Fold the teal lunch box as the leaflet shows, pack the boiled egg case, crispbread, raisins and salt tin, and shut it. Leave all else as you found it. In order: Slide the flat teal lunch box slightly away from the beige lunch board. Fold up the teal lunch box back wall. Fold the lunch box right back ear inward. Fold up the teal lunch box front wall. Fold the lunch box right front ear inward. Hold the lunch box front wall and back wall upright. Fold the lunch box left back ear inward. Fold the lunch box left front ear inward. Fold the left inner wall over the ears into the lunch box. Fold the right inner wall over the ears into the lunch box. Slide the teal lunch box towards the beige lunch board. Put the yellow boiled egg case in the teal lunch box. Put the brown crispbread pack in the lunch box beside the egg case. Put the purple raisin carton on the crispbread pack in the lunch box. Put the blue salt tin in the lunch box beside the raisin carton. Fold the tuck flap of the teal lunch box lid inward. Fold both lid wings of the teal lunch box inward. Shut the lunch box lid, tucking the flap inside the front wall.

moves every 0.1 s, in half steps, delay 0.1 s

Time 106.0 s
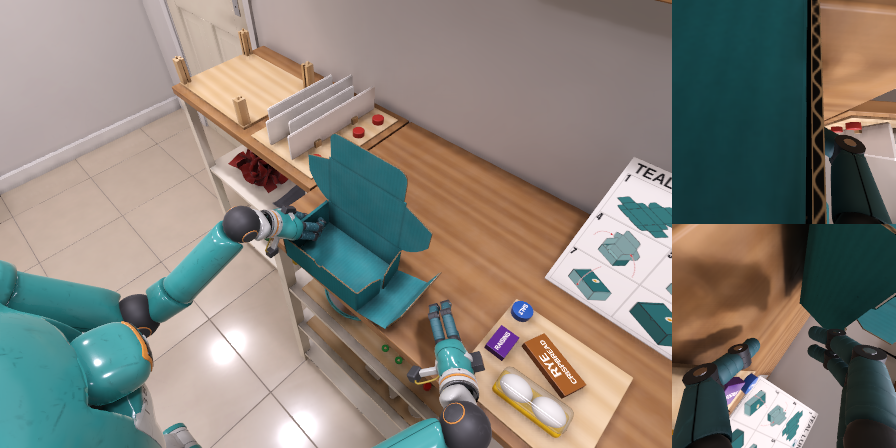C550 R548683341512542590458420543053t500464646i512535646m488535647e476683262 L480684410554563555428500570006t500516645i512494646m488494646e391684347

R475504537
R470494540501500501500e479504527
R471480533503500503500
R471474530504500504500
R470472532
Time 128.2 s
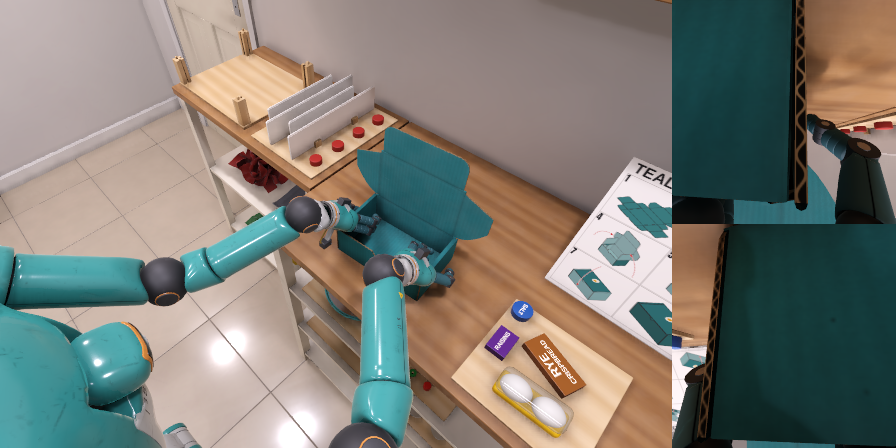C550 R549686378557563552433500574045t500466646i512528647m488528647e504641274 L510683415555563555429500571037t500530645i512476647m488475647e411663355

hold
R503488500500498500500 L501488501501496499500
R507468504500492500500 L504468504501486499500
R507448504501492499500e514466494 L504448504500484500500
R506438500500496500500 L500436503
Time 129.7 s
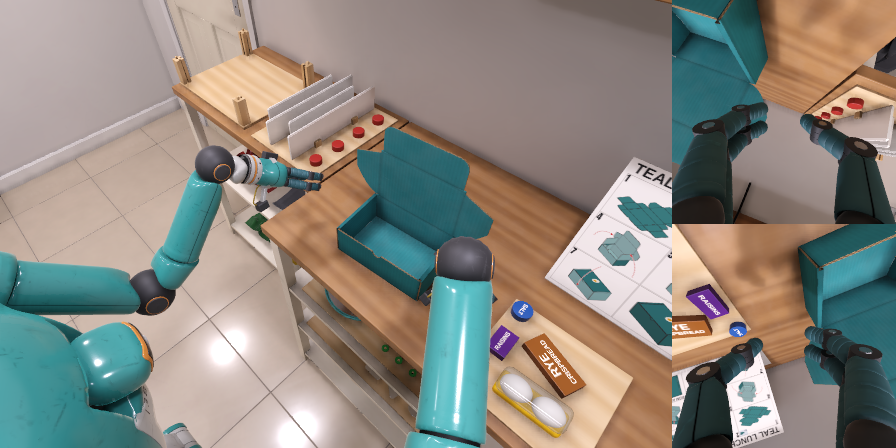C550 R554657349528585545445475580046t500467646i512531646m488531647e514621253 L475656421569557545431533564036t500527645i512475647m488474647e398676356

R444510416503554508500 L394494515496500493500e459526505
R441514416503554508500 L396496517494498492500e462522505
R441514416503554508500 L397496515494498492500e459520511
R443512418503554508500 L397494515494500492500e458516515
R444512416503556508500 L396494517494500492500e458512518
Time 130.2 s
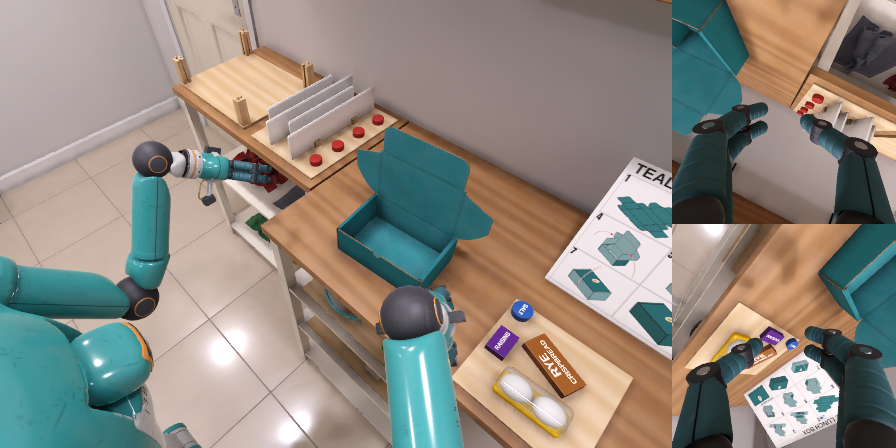C550 R540660325540586533492468594046t500467646i512531646m488531647e514621232 L445655425573553544433541562036t500527645i512475647m488474647e386683357

R444510416503556508500 L396494517496498493500e458510518
R443512418503554508500 L422496512496498496500
R443512418503554508500 L465498505497500497500
R444514416503556508500e491486469 L493500502
R446514415503556508500
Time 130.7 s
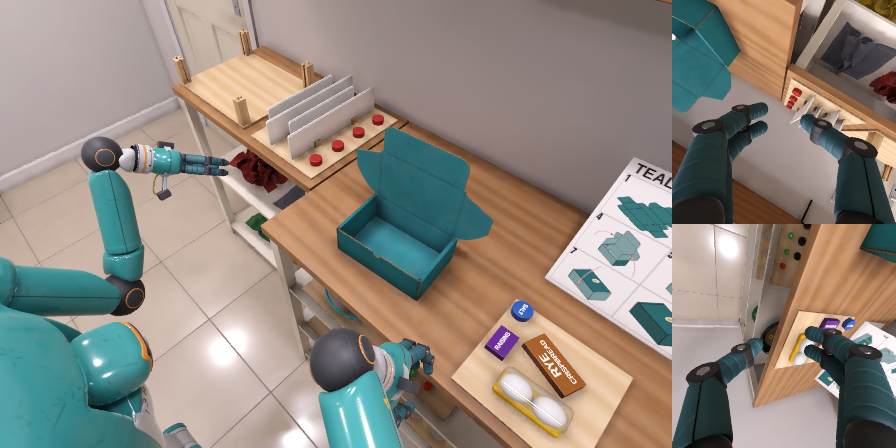C550 R524662301546588514542465584046t500467646i512531646m488531647e512619220 L423653428576550542435547560036t500527645i512475647m488474647e377686361

R459508436502544507500
R481504471
R497502494
hold
hold
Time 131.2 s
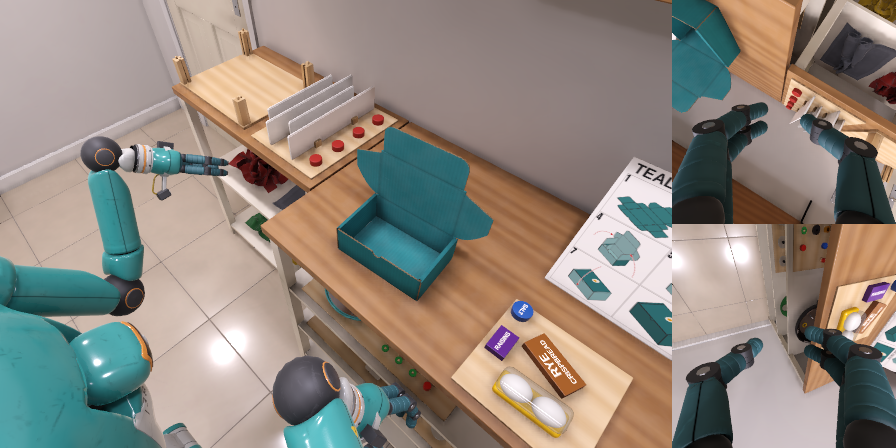C550 R516664288545589502566465567046t500467646i512531646m488531647e510616215 L423653428576551542435547560036t500527645i512475647m488474647e376686361

hold
R499500501500502500500
R500498503
hold
R500498500
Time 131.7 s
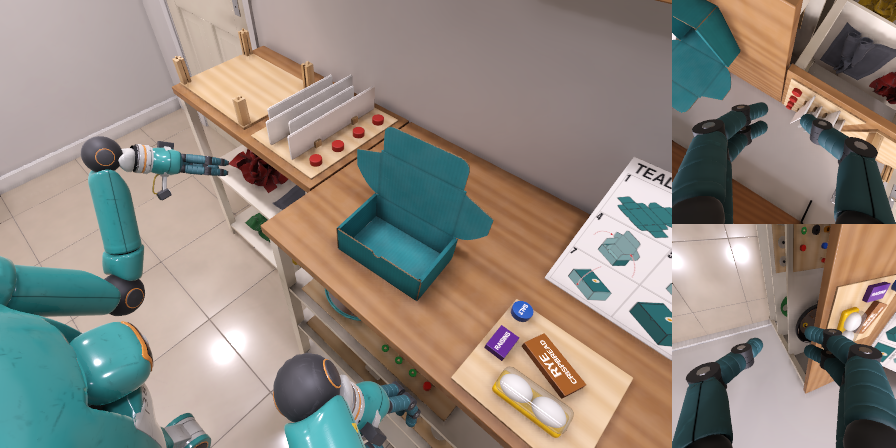C550 R516664288545589501567466566046t500467646i512531646m488531647e510617216 L423653428575551542435547560036t500527645i512475647m488474647e377685361

L500498500
hold
hold
B505496501
B515490502
B526483503
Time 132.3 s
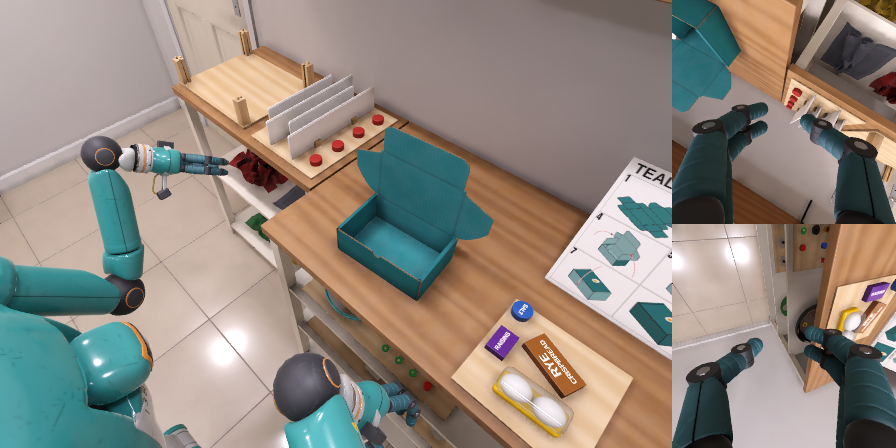C550 R516664288545589501566465566046t500467646i512531646m488531647e511617216 L423653428576550542435547560036t500527645i512475647m488474647e377685362

B536477504
B543472505
B548469506
B550468506
B550468506
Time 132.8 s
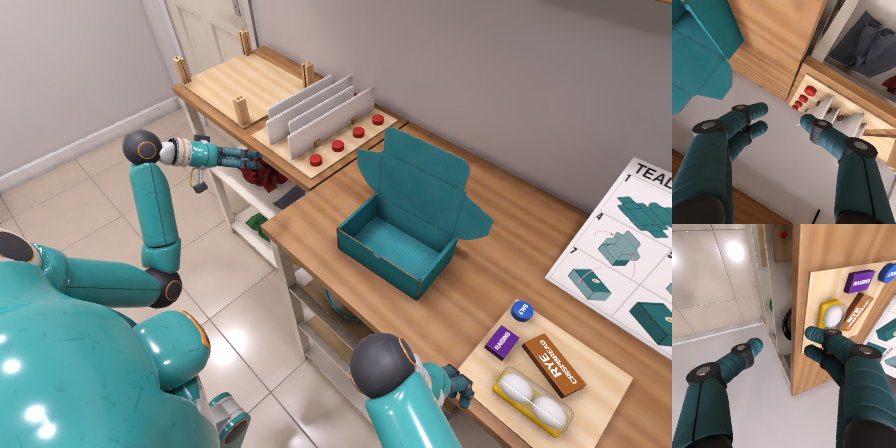C550 R539664295545589502565466568046t500467646i512531646m488531647e536617223 L445653433575550543434547559036t500527645i512475647m488474647e399685366

B547470506
B542473506
B534477505
B526483503
B516490502
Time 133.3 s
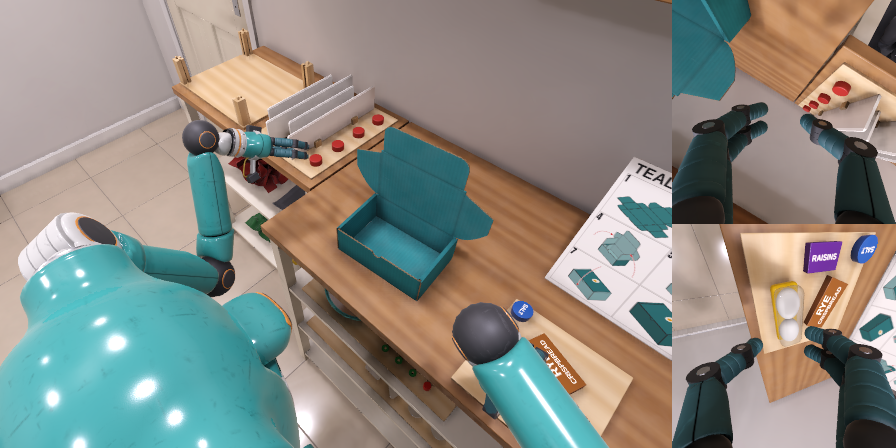C550 R569664305545589503564466569046t500467646i512531646m488531647e565616232 L471653441574551545433547557036t500527645i512475647m488474647e426685372

hold
hold
hold
hold
hold
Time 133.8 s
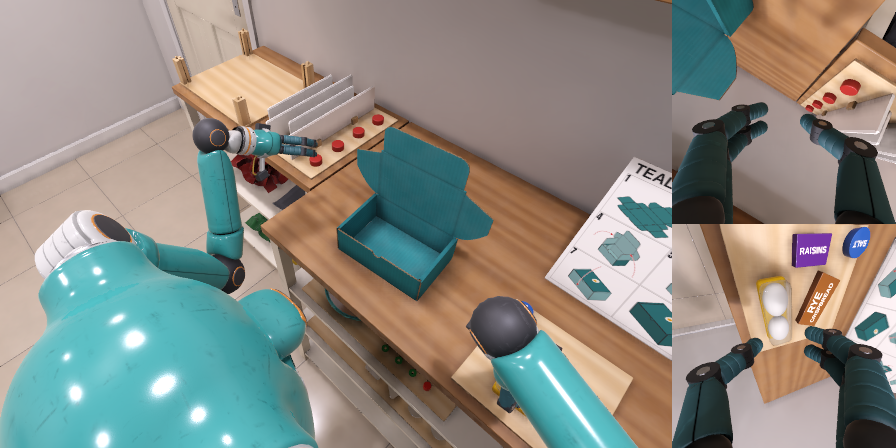C550 R572664306545589503563466569046t500467646i512531646m488531647e570616234 L474653442574550545433547557036t500527645i512475647m488474647e430685373

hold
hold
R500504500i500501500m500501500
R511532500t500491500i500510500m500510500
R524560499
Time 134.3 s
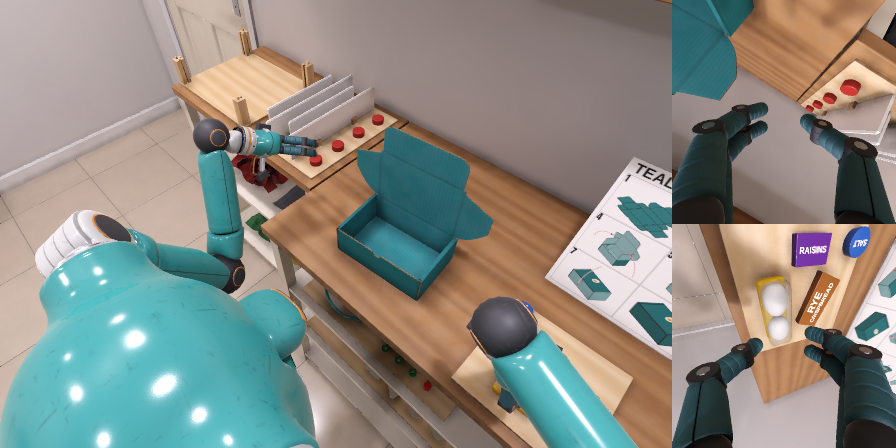C550 R572664306545589503564466569046t500467646i512531646m488531647e570617234 L474653442574551545433547557036t500527645i512475647m488474647e430685373

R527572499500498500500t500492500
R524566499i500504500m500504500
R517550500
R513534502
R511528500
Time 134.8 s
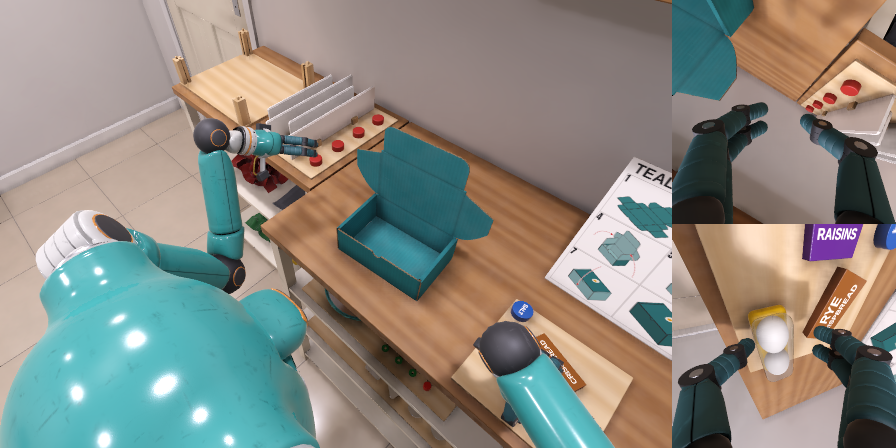C550 R579681306545589503563466570065t500458646i512541646m488541647e569624232 L474653442574551545433547557036t500527645i512475647m488474647e431685373

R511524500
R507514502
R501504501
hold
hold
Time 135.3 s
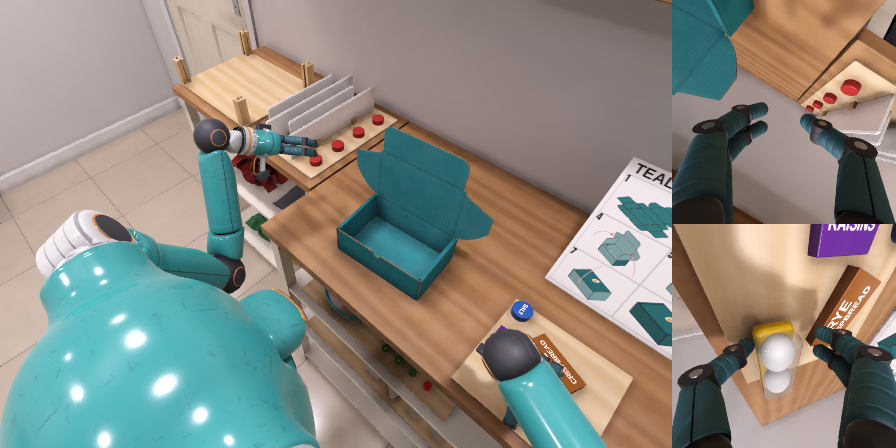C550 R581686306545589503563466570066t500458646i512541647m488541647e569626231 L474653442574551545433547557036t500527645i512475647m488474647e431685374

hold
R499498499
R493484498
R487470498
R483460500
R483456497
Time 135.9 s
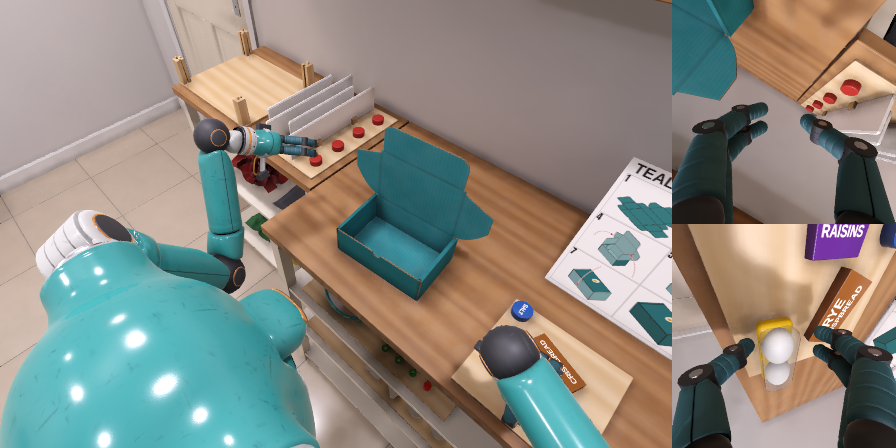C550 R579681306545589503563466570066t500458646i512541647m488541647e569624231 L474653442574551545433547557036t500527645i512475647m488474647e431685374

R482446498
R479438498
R476436498
R477442497
R487464498
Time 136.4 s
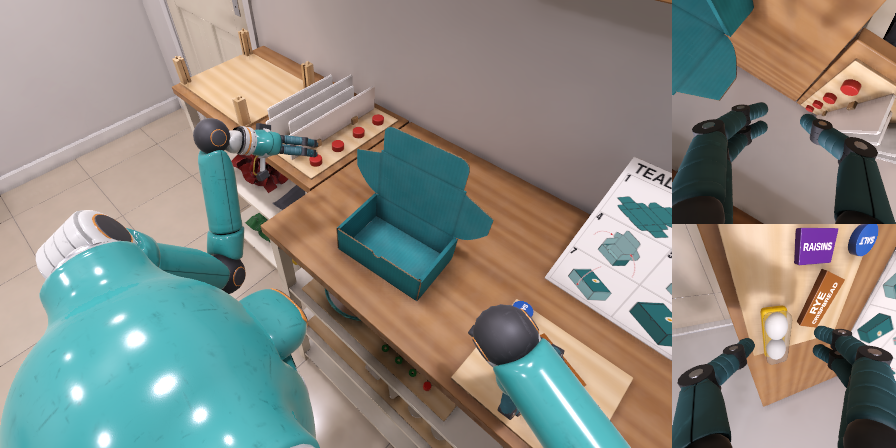C550 R573665306545589504563466570066t500458646i512541647m488541647e570618232 L474653442574551545433547557036t500527645i512475647m488474647e431685373

R494488500
hold
hold
R532504467500510500500
R556506437500518500500e470450429
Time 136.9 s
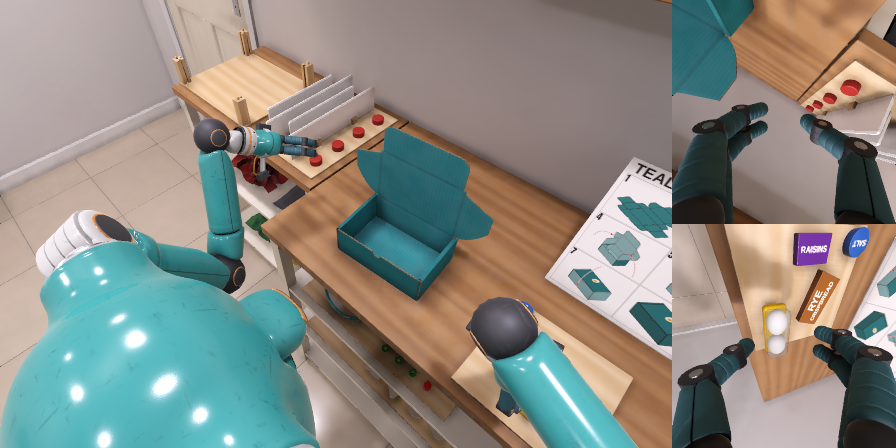C550 R572662305545589503564466569066t500458646i512541647m488541647e570616233 L474653442574551545433547557036t500527645i512475647m488474647e431685373

R541502453500514500500
R513500485
hold
hold
R513532499
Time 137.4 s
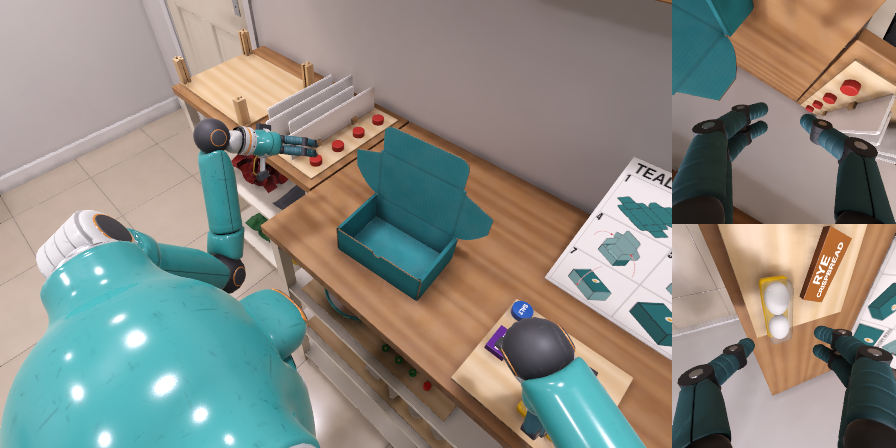C550 R580663297545589499569466564066t500458646i512541647m488541647e566609223 L474653442574551545433547557036t500527645i512475647m488474647e431685374

R526566498500502500500
R530576499
R528570501501502499500
R521554499
R513534499
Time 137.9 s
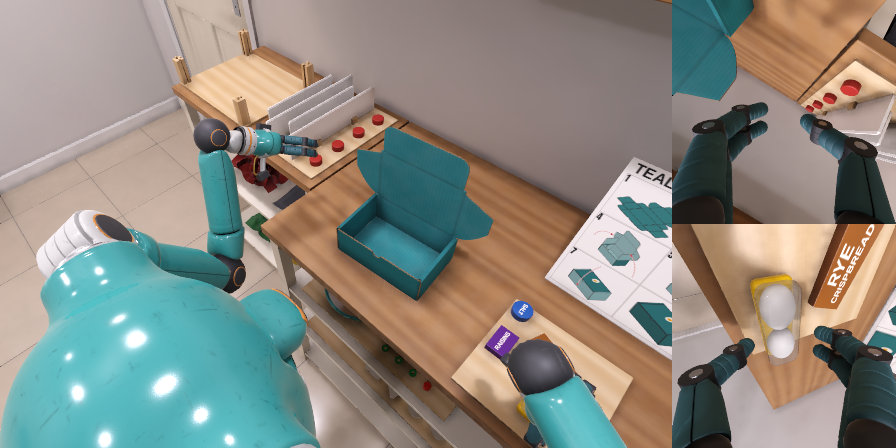C550 R586680296545589498570466563066t500458646i512541647m488541647e566616223 L474653442574551545433547557036t500527645i512475647m488474647e431685374

R511526500500500500500
R511524500
R506516500
hold
R500500500
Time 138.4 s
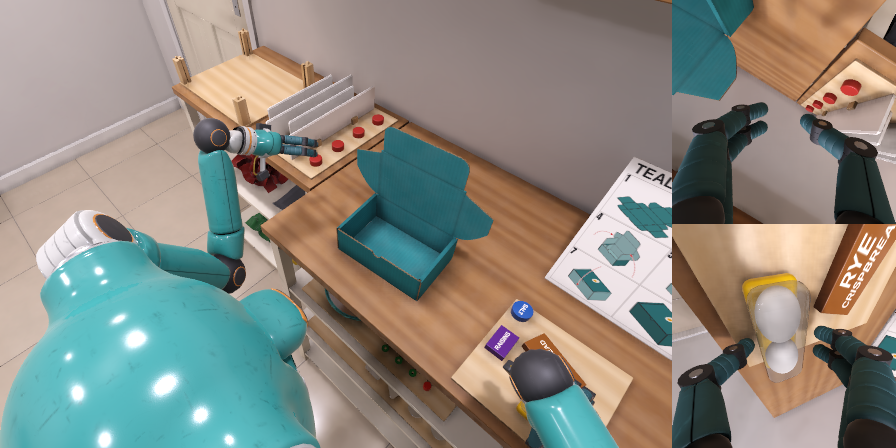C550 R589686296545589498570466563066t500458646i512541647m488541647e566620224 L474653442574551545433547557036t500527645i512475647m488474647e431685374

hold
Rt500504500i500496500m500496500
R500504500t500505500i500495500m500495500
R500506500t500505500i500495500m500495500
Rt500505500i500495500m500495500
Rt500505500i500495500m500495500
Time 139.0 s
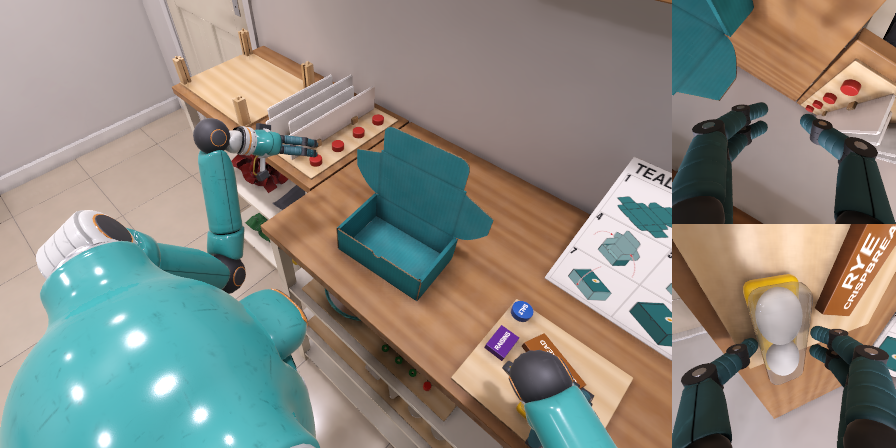C550 R588686296545589498570466563057t500462646i512536647m488536647e566621224 L474653442574551545433547557036t500527645i512475647m488474647e431685374

Rt500500499i500495500m500495500
Rt500499500i500495500m500499500
Ri500495500
Ri500495500
Rt500504499i500499499m500497499
Rt500508499i500497499m500494499
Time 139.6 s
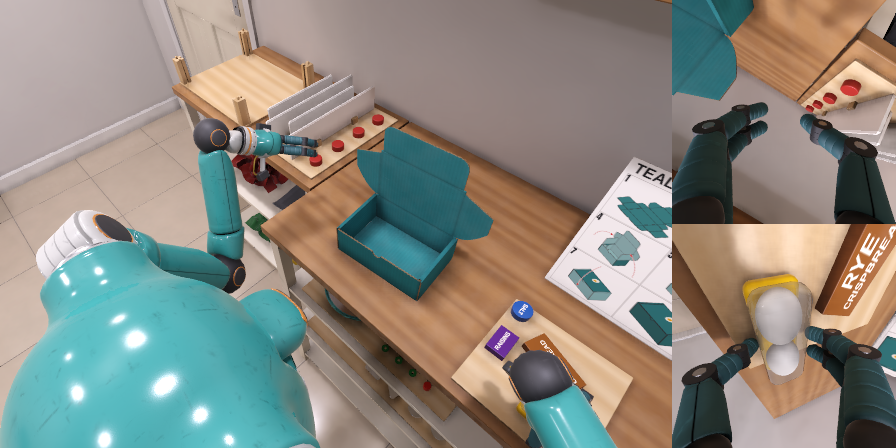C550 R589686296545589498570466563052t500463646i512530647m488533647e566621224 L474653442574551545433547557036t500527645i512475647m488474647e431685374

R500498500t500511498i500495499m500493499
R500488500t500509498i500494499
R499472499t500509498i500493499m500492499
R493458498500494500500i500493499
R483446497500486500500
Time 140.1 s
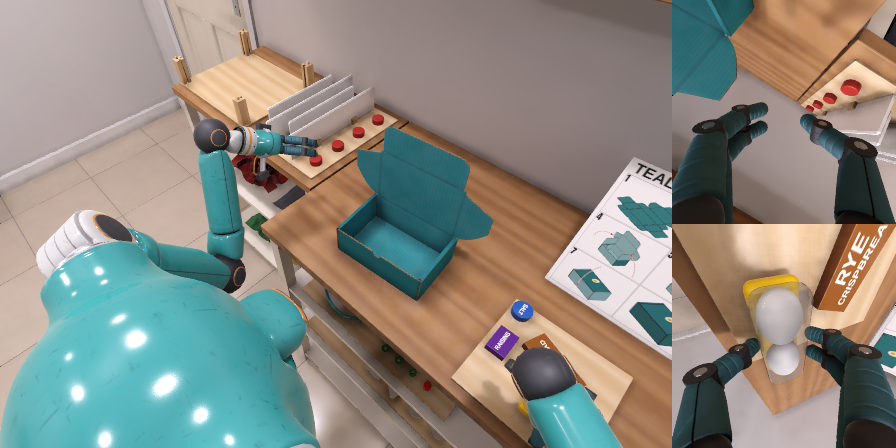C550 R588682296545589499570466563049t500465645i512530646m488532647e566619223 L474653442574551545433547557036t500527645i512475647m488474647e431685374

R468430498500476500500
R452422505500466500500
R437446533500454500500
R429478562500446500500
R428492578500444500500e526536550
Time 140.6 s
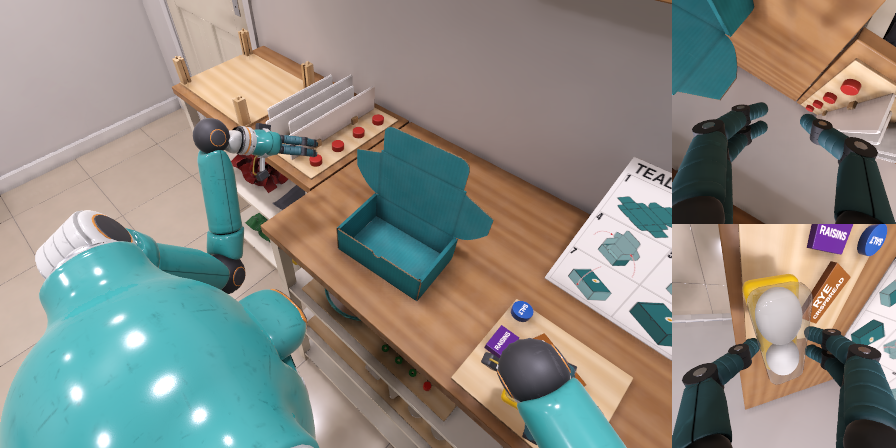C550 R576666301543589513546466582049t500465645i512530646m488532647e564607219 L474653442574550545433547557036t500527645i512475647m488474647e431685374

R429492582500444500500
R426490582500442500500
R426492579500442500500
R432492582500446500500
R436494586501452501500
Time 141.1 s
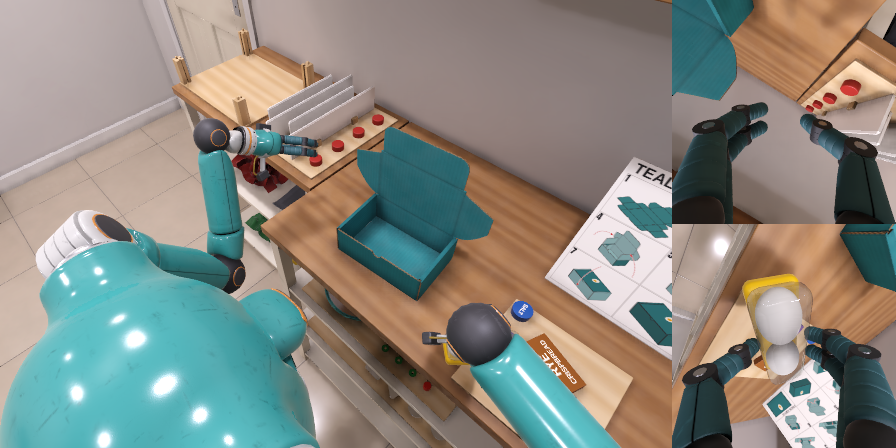C550 R555664324530589533497466594049t500465645i512530646m488531647e571618236 L474653442574551545433547557036t500527645i512475647m488474647e431685374

R446496594501458501500
R454498599500466500500
R456500601500468500500
R456500601501470501500
R458498601501470501500
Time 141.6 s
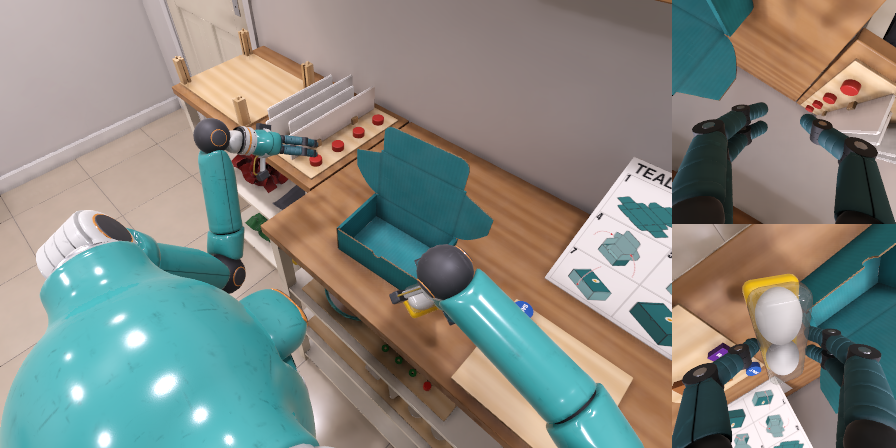C550 R541664351516590542463466587049t500465645i512530646m488531647e573627263 L474653442574551545433547557036t500527645i512475647m488474647e431685374

R458498601501468499500
R457500602501468499500
R457500602501470501500
R457498600501470501500
R457498600503470500500
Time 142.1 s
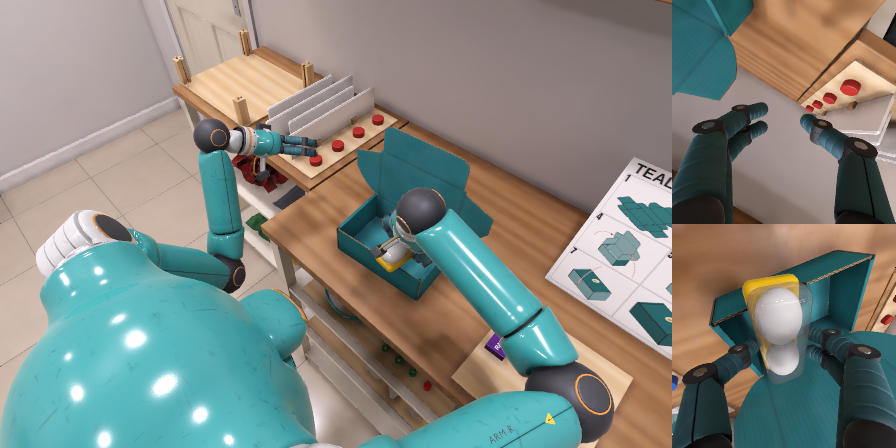C550 R529664380503590544440466572049t500465645i512530646m488531647e566629289 L474653442574551545433547557036t500527645i512475647m488474647e431685374

R459504587503478500500
R459510570500486500500
R461514557
R465514547
R478510526
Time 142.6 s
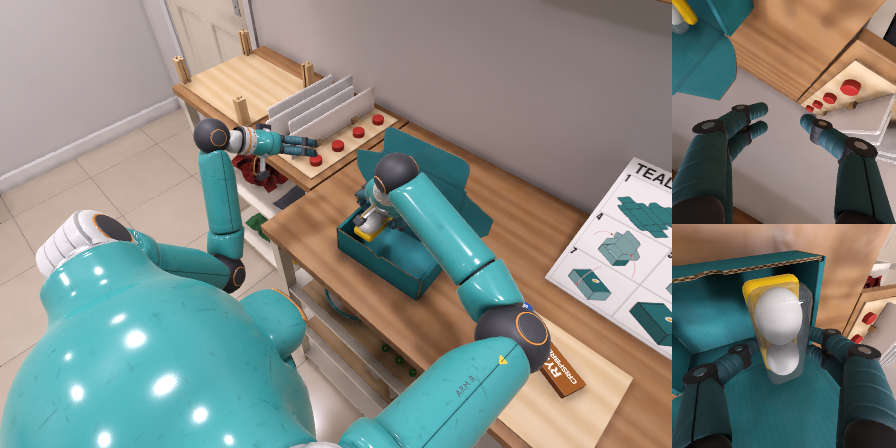C550 R517667400496590544429466562049t500465645i512530646m488531647e555629309 L474653442574551545433547557036t500527645i512475647m488474647e431685374

hold
hold
hold
hold
hold
R503522500
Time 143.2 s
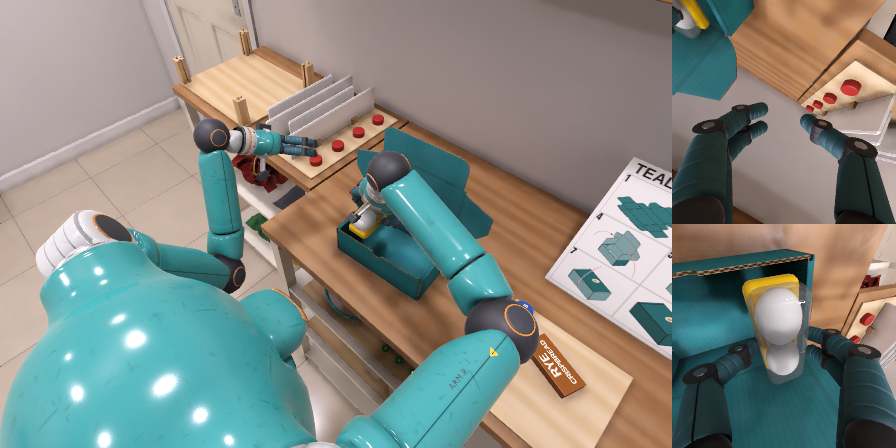C550 R516668403496590544429466562049t500465645i512530646m488531647e552630312 L474653442574551545433547557036t500527645i512475647m488474647e431685374

R506544500e502518493
R506554500e500524492
R506550503e500526492
R504550502500498500500e499526493
R503544500e496522493
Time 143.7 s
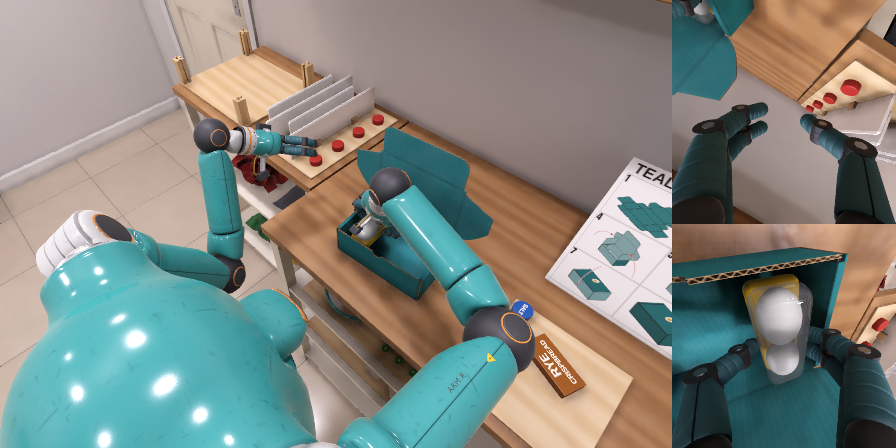C550 R517679403496590544429466562049t500465645i512530646m488531647e552635310 L474653442574551545433547557036t500527645i512475647m488474647e431685374

R501530501e497514494
R500520500
R499518499500500500500
R500510500
R500506500
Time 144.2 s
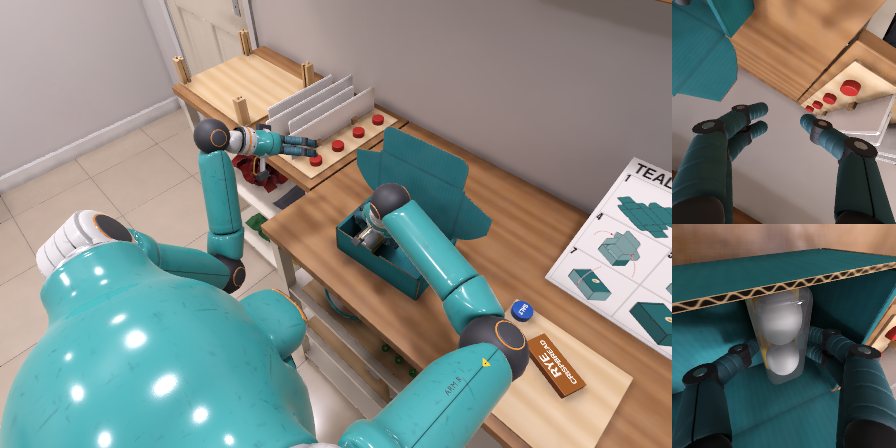C550 R517687403496590544429466562049t500465645i512530646m488531647e551639309 L474653442574551545433547557036t500527645i512475647m488474647e431685374

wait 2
Rt500505499i500497499m500496499
Rt500499500i500499500m500499500
Rt500499500i500502500m500502500
Rt500498500i500503500m500502500
Rm500502500
Ri500502500
R500494500
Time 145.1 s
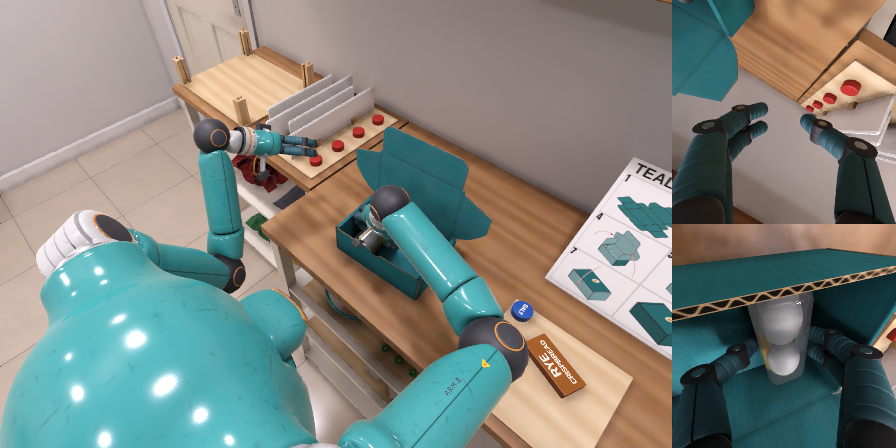C550 R517688403496589544429466561053t500462645i512532647m488534647e551639309 L474653442574551545433547557036t500527645i512475647m488474647e431685374

R500482500t500501500
R500468500i500502500
R499456499
R499446499t500501500
R499440499i500503500m500501500
